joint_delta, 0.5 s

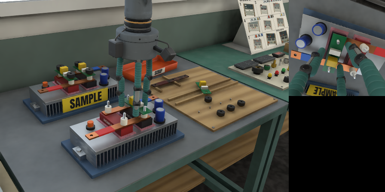R joints 22 41 42 95 -13 51 -47, 386 -419 109, 0 1 -100, 50 86 1, 56. Torso joints 803. Camera 829 139 494, -58 -68 -45, -78 63 6

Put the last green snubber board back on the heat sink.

R535505427508474581466500
